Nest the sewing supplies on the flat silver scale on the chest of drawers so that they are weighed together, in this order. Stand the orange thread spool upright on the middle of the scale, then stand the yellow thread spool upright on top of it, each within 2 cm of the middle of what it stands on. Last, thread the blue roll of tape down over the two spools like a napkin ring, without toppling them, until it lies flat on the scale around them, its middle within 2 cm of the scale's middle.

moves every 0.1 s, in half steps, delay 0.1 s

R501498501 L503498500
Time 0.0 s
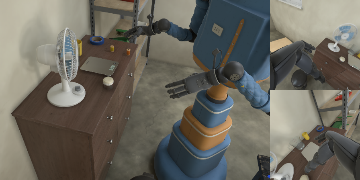C540 R501662560422555469475518595096t517487622i529606624m506607625r482607621e604665589 L558650443464567564582490557096t517513622i529394624m506393625r482393621e660661427

R502496510503500497500t500506502i499494501m500494500r501494500
R504492525504502493500t500511502i499489501m500488500r501488500
R505488542506504487500t500512501i499489501m500488500r501488500 L501498501
R506486559509504484500t500512500i499488500m500488500r501489500
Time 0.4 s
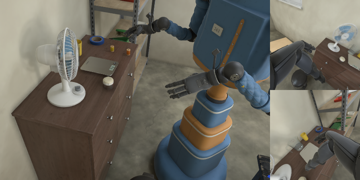C540 R502661563424558471477517596086t517495624i528597625m506598625r483598621e603665590 L558650443464567564582490557096t517513622i529394624m506393625r482393621e660661427

R505482575511504483500t500510500i499488500m500488500r501488500e483486539
R507482587511504483500t500511500i499489500m500488500r501488500e485480549
R509480594511506483500t500506500i500498500m500498500r501494500e491480549
R509480594511506483500t501517499i500493500m500497500r500496500e491478546
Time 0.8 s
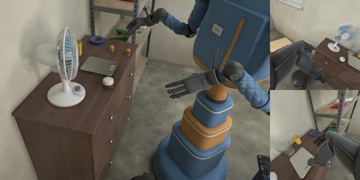C540 R503659581432570478482512598059t517508624i527583625m506584625r484583621e600662598 L558650443464567564582490557096t517513622i529394624m506393625r482393621e660661427

R507480593512504484500t500502500i500498500m500497500e491478546
R507482593512504484500t500506500i500495500e492476544
R507482590511506483500t499495500i500501500e490474540
R508480586511506483500e488474537
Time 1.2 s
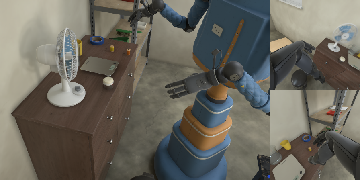C540 R505655602441580487486506599048t517516624i527580625m506581625r484581621e599657608 L558650443464567564582490557096t517513622i529394624m506393625r482393621e660661427

R508484575511506483500e486476533
R506486559511504483500t500499500
R503488541509504487500
R504492525507504493500
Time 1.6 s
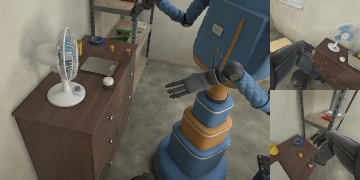C540 R506653617452587495490500599052t517513624i527581625m506581625r484581621e596651616 L558650443464567564582490557096t517513622i529394624m506393625r482393621e660661427

R505496513
hold
R503496500
hold
hold
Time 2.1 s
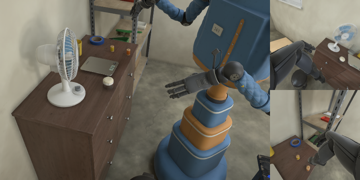C540 R506652620454589497491499600052t517513624i527581625m506581625r484581621e595650617 L558650443464567564582490557096t517513622i529394624m506393625r482393621e660661427

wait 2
R504496498
hold
R506496500
hold
R503496500
hold
R501502499e495514487 L503504500
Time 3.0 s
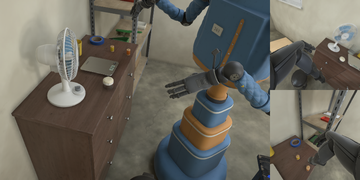C540 R506652620454589497491499600052t517513624i527581625m506581625r484581621e595650617 L558650443464567564582490557096t517513622i529394624m506393625r482393621e660661427

R503512500e493538469 L503514500e500514497
R503524500e493554461 L503524500e500526494
R503532497e491562459 L503532500e500534494
R503540500501500499500e492564458 L503540500e501540496
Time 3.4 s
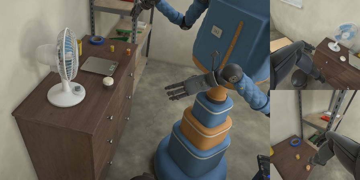C540 R506656620454589497491499600052t517513624i527581625m506581625r484581621e594657612 L558654443464567564582490557096t517513622i529394624m506393625r482393621e661664427

R503548500e497566456 L503550500e506542500
R503546500e498560463 L503548500e504542498
R503540500e496554472 L503540500e500540497
R503536500e495550476 L503536500e498540496
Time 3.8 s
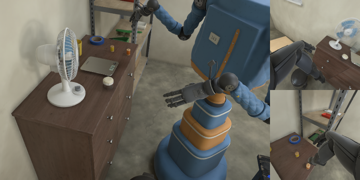C540 R506666619454589497491498600052t517513624i527581625m506581625r484581621e593671603 L558664443464567564582490557096t517513622i529394624m506393625r482393621e662673426

R503538500e495550476 L503538500e500540497
R503536500e493550478 L501536499e497540497
R501536499e493548478 L501538499e497540497
R503536500e493548478 L503536500e498540496
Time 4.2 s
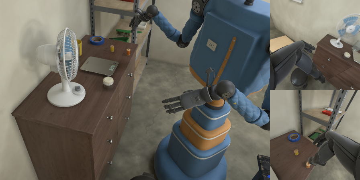C540 R506675619454589497491498600052t517513624i527581625m506581625r484581621e592682598 L558673443464567564582490557096t517513622i529394624m506393625r482393621e661682426

R503538500e493548478 L503538500e500540497
R503538500e492546479 L503536500e497540497
R503534500e491546481 L503536500e496540496
R501534501e489546479 L503536500e497540494
